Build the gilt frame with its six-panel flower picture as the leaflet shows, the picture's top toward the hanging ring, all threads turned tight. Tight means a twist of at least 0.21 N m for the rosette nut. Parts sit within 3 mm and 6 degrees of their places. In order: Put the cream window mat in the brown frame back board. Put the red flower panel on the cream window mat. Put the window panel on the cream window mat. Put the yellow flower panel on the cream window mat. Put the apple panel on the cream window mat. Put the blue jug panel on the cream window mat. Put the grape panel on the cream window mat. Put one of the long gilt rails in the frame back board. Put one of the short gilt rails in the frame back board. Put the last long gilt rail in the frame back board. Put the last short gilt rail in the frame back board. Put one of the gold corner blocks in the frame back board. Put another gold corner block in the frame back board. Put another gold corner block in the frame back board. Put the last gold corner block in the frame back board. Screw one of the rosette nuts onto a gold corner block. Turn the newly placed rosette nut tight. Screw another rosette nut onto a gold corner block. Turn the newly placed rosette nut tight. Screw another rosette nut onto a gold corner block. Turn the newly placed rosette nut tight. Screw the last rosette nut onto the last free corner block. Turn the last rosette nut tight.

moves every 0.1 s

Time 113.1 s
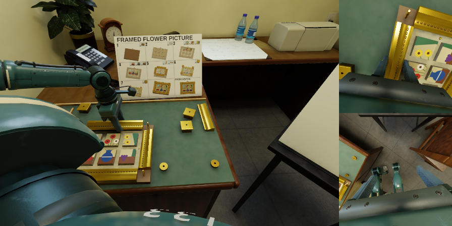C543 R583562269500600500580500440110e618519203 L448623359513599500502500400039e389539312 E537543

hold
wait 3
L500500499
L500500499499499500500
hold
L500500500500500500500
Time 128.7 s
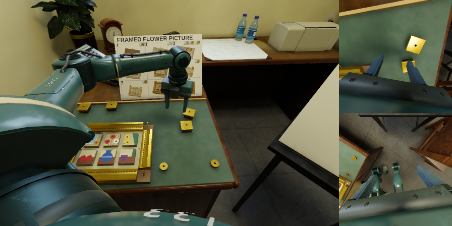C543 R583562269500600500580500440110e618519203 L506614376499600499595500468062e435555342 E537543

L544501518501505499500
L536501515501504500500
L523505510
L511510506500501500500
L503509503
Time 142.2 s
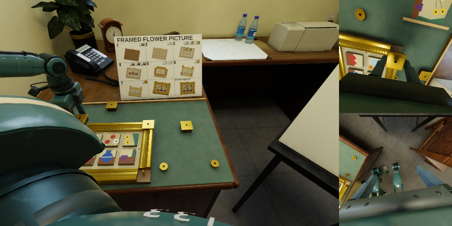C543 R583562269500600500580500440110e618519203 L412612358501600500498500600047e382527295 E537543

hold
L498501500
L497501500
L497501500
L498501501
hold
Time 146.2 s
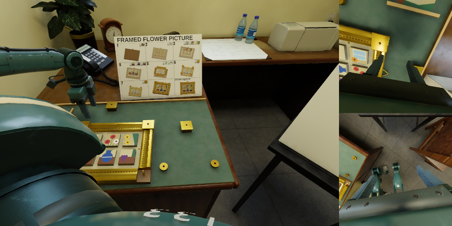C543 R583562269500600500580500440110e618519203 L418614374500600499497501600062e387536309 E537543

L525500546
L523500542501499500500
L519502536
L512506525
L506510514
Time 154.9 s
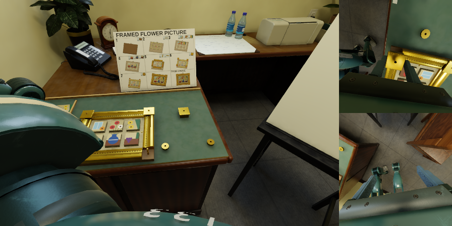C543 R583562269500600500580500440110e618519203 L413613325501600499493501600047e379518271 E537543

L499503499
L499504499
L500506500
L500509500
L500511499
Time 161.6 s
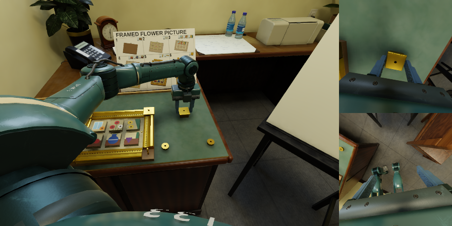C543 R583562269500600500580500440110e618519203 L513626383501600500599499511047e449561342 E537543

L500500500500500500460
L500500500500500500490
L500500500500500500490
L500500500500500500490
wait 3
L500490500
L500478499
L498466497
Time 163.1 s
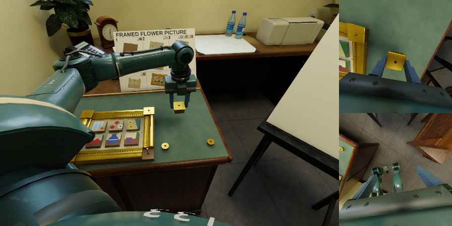C543 R583562269500600500580500440110e618519203 L505609371501600501600499510047e434555341 E537543

L472500455
L472501455
L472500456
L472501456500501501500
L473501456
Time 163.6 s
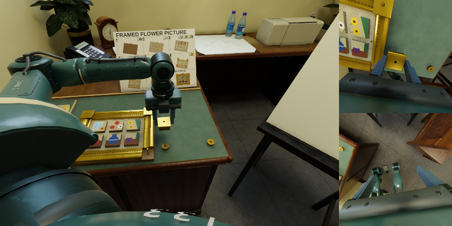C543 R583563269500600500580500440110e618519203 L490609348501600501600499508047e415552334 E537543

L473501457499501500500
L476500461
L480501467
L487505478
L492508488
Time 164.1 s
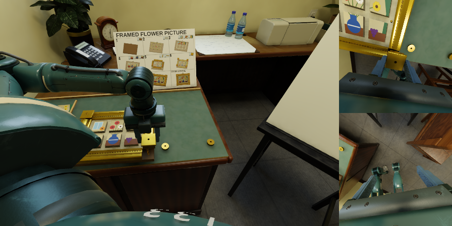C543 R583563269500600500580500440110e618519203 L479610330501600500600499508047e403549326 E537543

L497507495
L499503499
hold
hold
L500501499500501500500
L500502498
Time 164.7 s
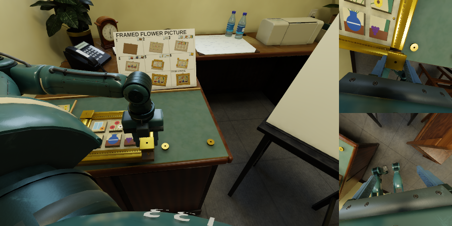C543 R583563269500600500580500440110e618519203 L478612329501600499600499507047e402549326 E537543

L499503498
L499502500
hold
hold
hold
L500501500
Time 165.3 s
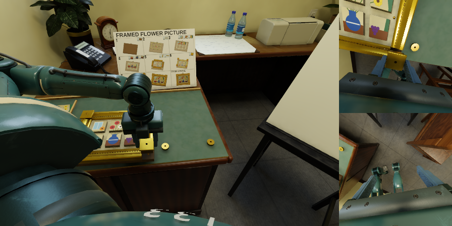C543 R583563269500600500580500440110e618519203 L477613328501600499600499507047e402549326 E537543

L500502500
L500503501
L500503501
L500504501
L500505500
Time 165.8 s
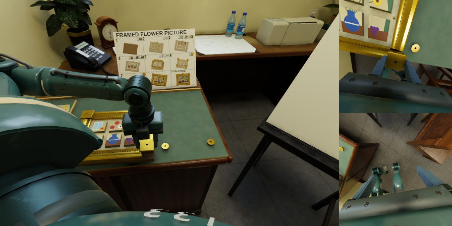C543 R583563269500600500580500440110e618519203 L477615329501600499600499507047e402549326 E537543

L500508500
L501511500
L501513499
L500513499501500500500
L500512500
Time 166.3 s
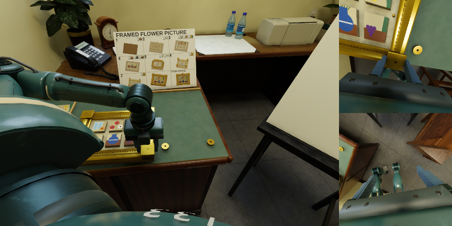C543 R583563269500600500580500440110e618519203 L478621329501600500600499507047e403551326 E537543

L500510500
hold
hold
hold
L500502500500500500510
hold
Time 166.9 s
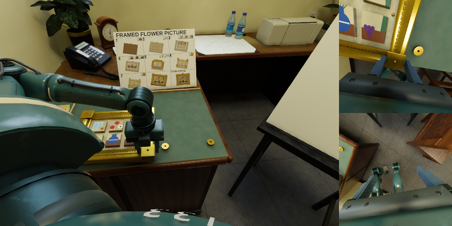C543 R583563269500600500580500440110e618519203 L478622329501600500600499507054e403552326 E537543

hold
hold
hold
hold
L498491500
L494481501500499500485
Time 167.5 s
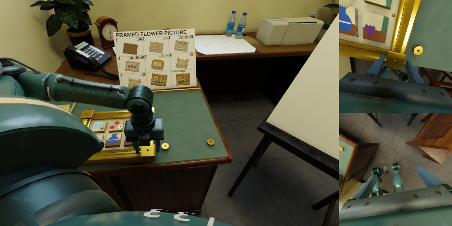C543 R583563269500600500580500440110e618519203 L478620329501600500600499507057e403551326 E537543

L479480504500492500500
L462488506500483500500
L450495508500478500500
L446498509500476500500e466471457
L444499509500475500500
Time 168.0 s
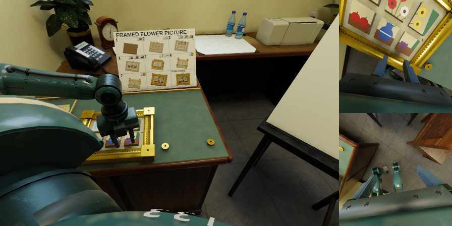C543 R583562269500600500580500440110e618519203 L456615332501600500592499539041e389538311 E537543

L445499509500475500500
L444500508500475501500
L445500508500475501500
L445500509500475500500e490485465
L445500509500475500500
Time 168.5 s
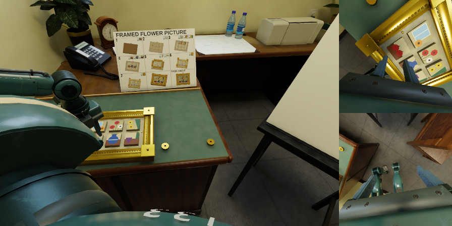C543 R583562269500600500580500440110e618519203 L427615337501600500565499576041e380527290 E537543

L445500509500475500500
L445499508500475501500
L445499508500475501500
L447500508500476500500e498499487
L453504507500478500500e498503492
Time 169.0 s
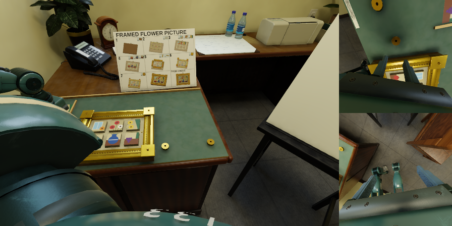C543 R583562269500600500580500440110e618519203 L399615342501600500526500596041e378523280 E537543

L462508506500482501500
L477512504500488501500
L491514502500494500500
L499510501
hold
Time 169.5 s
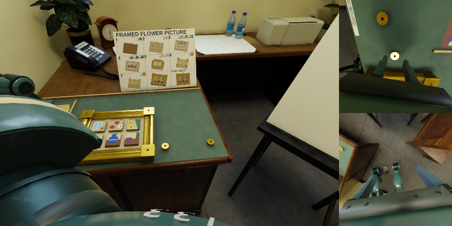C543 R583562269500600500580500440110e618519203 L391621344501600500511500599041e378525281 E537543

hold
hold
hold
L500508499
L499515498500499500500
L499519498
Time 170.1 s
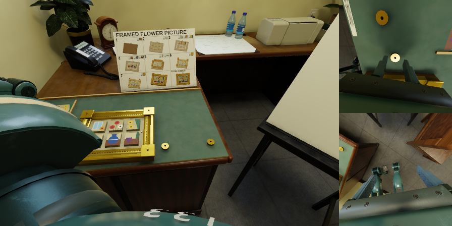C543 R583562269500600500580500440110e618519203 L391625343500600500511500599041e378525282 E537543

L500518499
L500516500
L500513500
L500507499
L500502500
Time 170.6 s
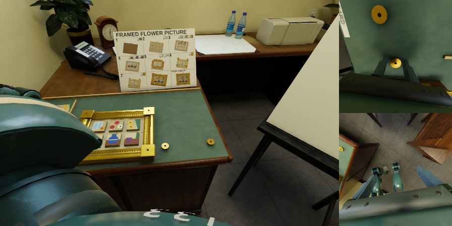C543 R583562269500600500580500440110e618519203 L391631343500600500510500599041e379527286 E537543

L500500500
L500500500500500500460
hold
hold
hold
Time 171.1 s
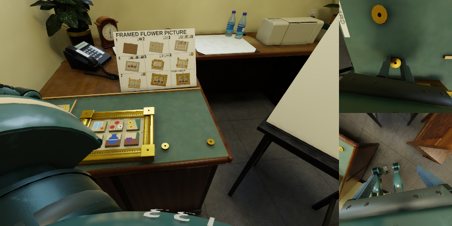C543 R583562269500600500580500440110e618519203 L391631343500600500510500599026e379527286 E537543

hold
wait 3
L500488500
L501475501500499500500
L504464507500493500500e498494486
L509462514500487500500
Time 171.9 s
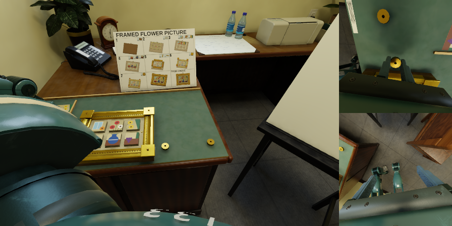C543 R583562269500600500580500440110e618519203 L392620345500600500504500600026e378525282 E537543

L516472529500483500500
L524487541499481500500
L528497548499480500500
L529500548500480500500
L526500544501482500500
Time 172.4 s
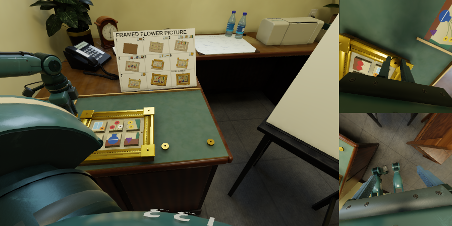C543 R583562269500600500580500440110e618519203 L405615366501600499470502595026e382531298 E537543

L522501538500485500500
L514507526500489500500
L508512514500493500500
L503509505
hold
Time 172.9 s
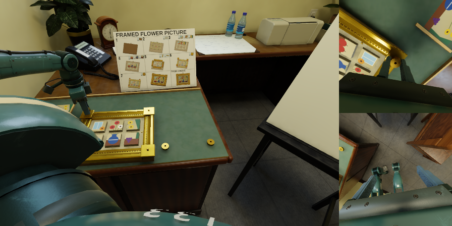C543 R583562269500600500580500440110e618519203 L410618376501600498457502590026e387537309 E537543

hold
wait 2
L499499499501500500500
L497498499
L497499499501500500500
hold
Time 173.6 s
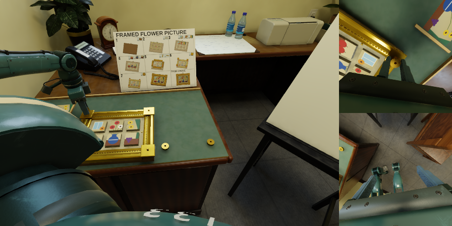C543 R583562269500600500580500440110e618519203 L409618375501600500457501590026e387536308 E537543

hold
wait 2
L500501500
L500502499
L499503499
L499503499
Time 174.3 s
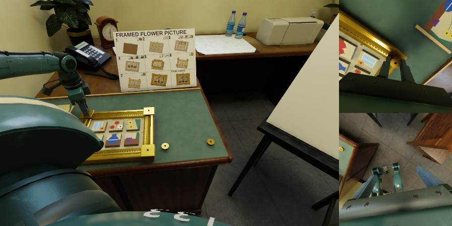C543 R583562269500600500580500440110e618519203 L409619375501600500457501590026e387536308 E537543

L500504500
hold
hold
hold
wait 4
L501501501500508500500
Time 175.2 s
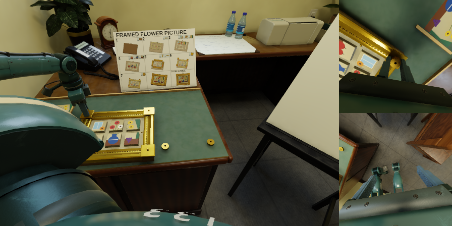C543 R583562269500600500580500440110e618519203 L409620375501600499458501591026e387537308 E537543

L501501501500518500500
L500501501500533500500
L500501501500546499500
L500501501500554499500
L500501501500556499500
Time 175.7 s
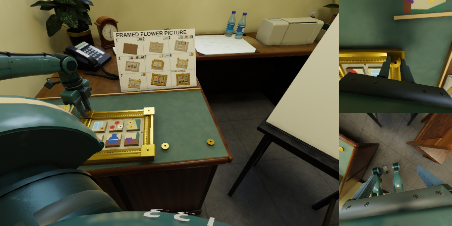C543 R583562269500600500580500440110e618519203 L409620375501600499528500596025e387537308 E537543

L500501501500556499500e499503499
L500501501500555499500
L500501501500555500500
L500501501500556500500
L500500501500556499500
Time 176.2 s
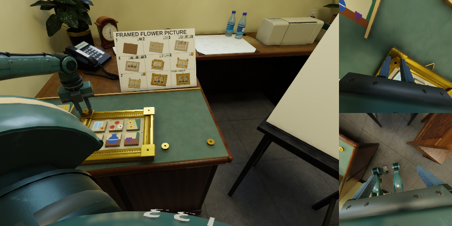C543 R583562269500600500580500440110e618519203 L409619375501600499595499530025e387537308 E537543

L500500501500556499500
L500500501500555499500
L501500501501555499500
L501500501501556499500
L501500501500556499500
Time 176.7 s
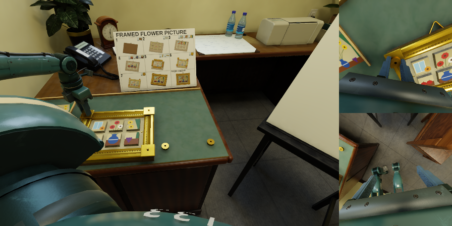C543 R583562269500600500580500440110e618519203 L409619375501600500578499437025e387536308 E537543

L501500501500556499500
L501500501500555499500e498505499
L501500501500555499500
L501500501500555499500
L501500500500556499500
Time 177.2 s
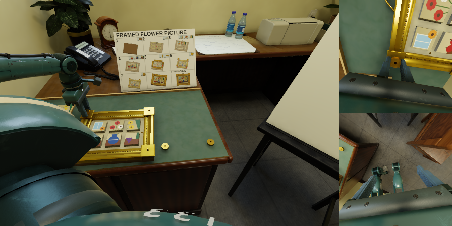C543 R583563269500600500580500440110e618519203 L409620375501600500490500400025e386538308 E537543

L501500500499556499500
L501500500499555499500
L501500500500555499500
L501500500500555499500
L501500500500555500500
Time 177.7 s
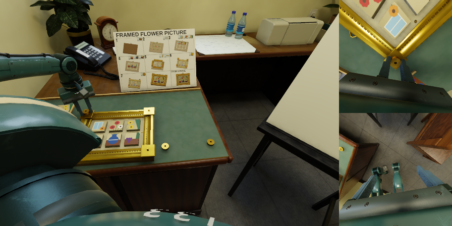C543 R583563269500600500580500440110e618519203 L409620375501600500412501453025e386538308 E537543

L501500500500555500500
L501500500500552499500
L500500500500534499500
hold
hold
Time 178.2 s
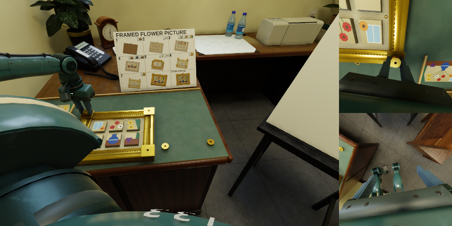C543 R583563269500600500580500440110e618519203 L409620375501600500401501511025e387537308 E537543

hold
L501500499500492500510
L501500499500482500509
L500500499500466500500
L499500500500451500500
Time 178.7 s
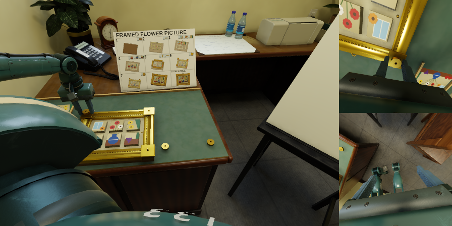C543 R583563269500600500580500440110e618519203 L410620375501600500403501476034e386537308 E537543

L500500500500444500500e500502501
L500500500500443500500
L500500500500442500500
L500500500500442500500
L500500500500442500500
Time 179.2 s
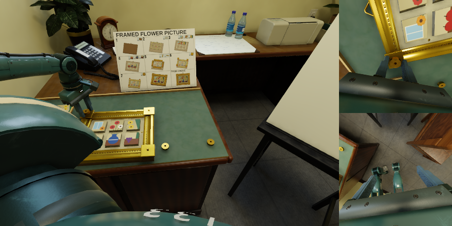C543 R583562269500600500580500440110e618519203 L409620375501600500470500404034e386537308 E537543

L500500500500443500500
L500500500500443500500
L500500500499442500500e499504500
L500500500499442500500
L500500500500443500500
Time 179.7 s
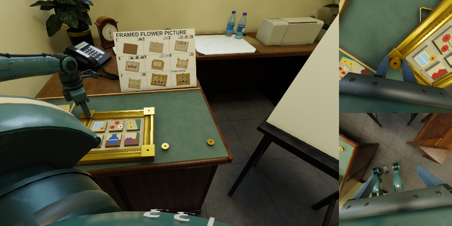C543 R583563269500600500580500440110e618519203 L410620375501600500567499425034e387538308 E537543

L500501499500443501500
L500500500500442501500
L500500501500442500500
L500500500500442500500
L500500500500443500500
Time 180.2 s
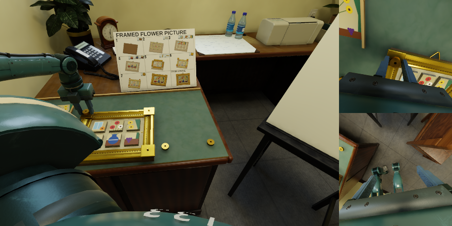C543 R583563269500600500580500440110e618519203 L409620375501600500598499519034e387537308 E537543

L500500500500443500500
L500499500500442500500
L500500500500442500500
L500500500500443500500
L500500500500443500500e499502499
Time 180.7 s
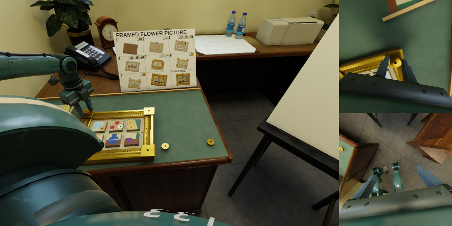C543 R583563269500600500580500440110e618519203 L410620375502600500535500594034e387536308 E537543

L500500500500442501500
L500500500500442501500
L500500500500442500500
L500500500500448500466
L500500500500473500500
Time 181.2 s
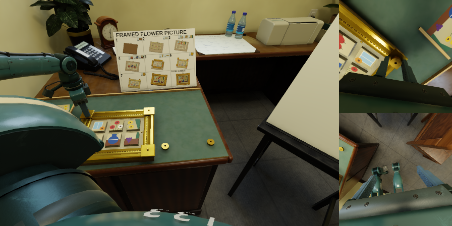C543 R583562269500600500580500440110e618519203 L409620375501600500443501582030e387536308 E537543

L500500500500504500500
L500500499500532500500
L500500499500549500500
L500500499500556500500
L500500500500557500500
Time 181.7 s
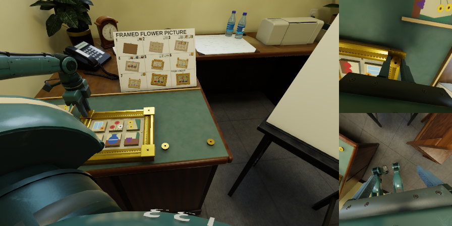C543 R583562269500600500580500440110e618519203 L409620375501600500508500600025e387536308 E537543

L500500500500557499500e498504498
L500500500500558499500
L500500500500558500500
L500500500500558500500
L500500500500558500500
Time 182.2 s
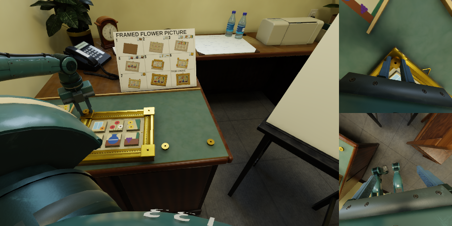C543 R583562269500600500580500440110e618519203 L409620375501600500590499544025e386537308 E537543

L500500500500558500500
L501500500500558499500
L501500500500557499500
L501500500500557500500
L501500500500558500500
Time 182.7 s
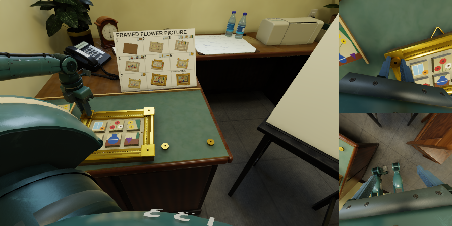C543 R583562269500600500580500440110e618519203 L409620375501600500584499446025e387537308 E537543

L501500500499558499500
L501500500499558499500
L501500500500558499500
L501500500500558499500e499502499
L501500500500558499500
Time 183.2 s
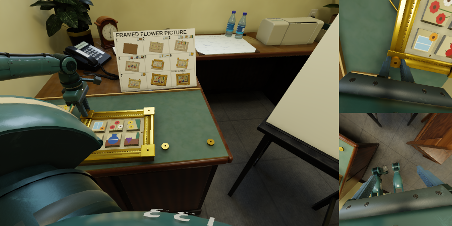C543 R583562269500600500580500440110e618519203 L409620375501600500497500400025e387537308 E537543

L501500500500557499500
L501500499500557500500
L501500499499558500500
L501500499499558499500
L501500499500558499500
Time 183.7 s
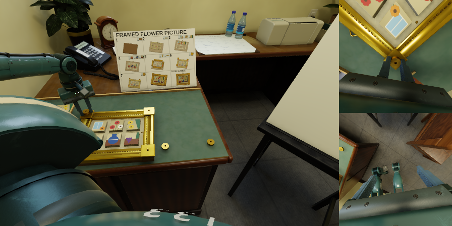C543 R583562269500600500580500440110e618519203 L409620375501600500413501451025e387537308 E537543

L501500499500558500500
L501499499499554500500e499504500
L501499499499535499500
hold
L501499499500502500500
